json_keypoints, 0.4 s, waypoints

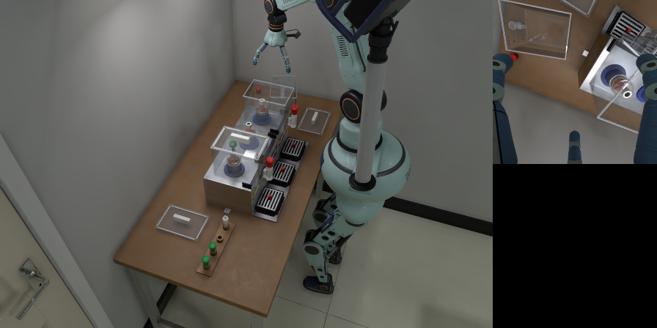R 391 -259 1078, -1 0 -100, 6 100 0, 142, tips 0 -87 144, 75 44 144, -75 43 144. Base. Camera -76 1237 2078, 26 -64 -72, -93 -36 -2
{"arm": {"points": [391.6, -259.5, 1198.5, 385.7, -340.2, 1078.4, 395.5, -178.4, 1078.6], "thumb": [0.0, -86.8, 143.7], "index": [74.8, 43.7, 144.4], "middle": [-75.0, 42.9, 144.1]}, "base": [0.0, 0.0, 0.000]}

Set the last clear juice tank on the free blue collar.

{"arm": {"points": [389.4, -363.9, 1090.8, 406.9, -443.5, 971.1, 372.3, -285.2, 970.5], "thumb": [0.0, -87.4, 143.9], "index": [75.1, 43.9, 144.3], "middle": [-75.3, 43.0, 144.2]}, "base": [-0.2, 0.2, 0.000]}
